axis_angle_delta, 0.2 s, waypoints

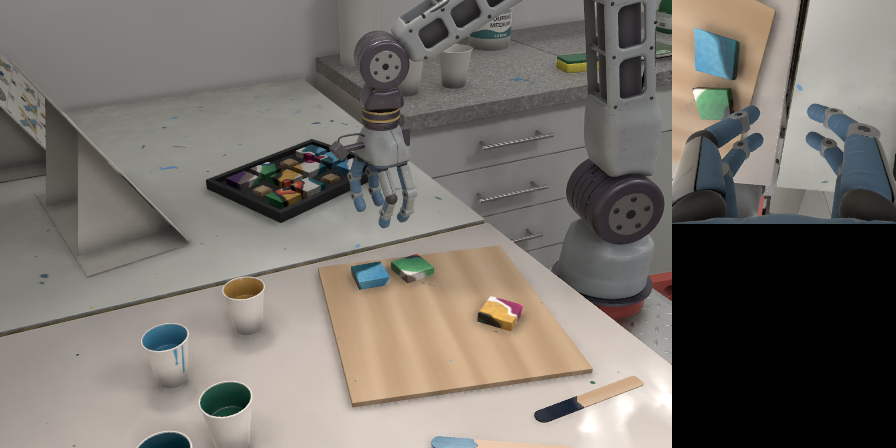R 713 -98 971, 1 -1 -100, 18 -98 1, 52, tips 18 -34 146, 18 34 147, -18 34 147, -18 -34 147. Camera 1116 843 1484, -29 -84 -47, -94 34 -5

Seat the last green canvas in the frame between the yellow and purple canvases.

position: -0.4 6.4 -0.2; rotation: 0.24 0.10 -0.97 2.6; gripper: 5.2; thumb: 0.0 0.0 0.0; index: 0.0 0.0 0.0; middle: 0.0 0.0 0.0; ring: 0.0 0.0 0.0
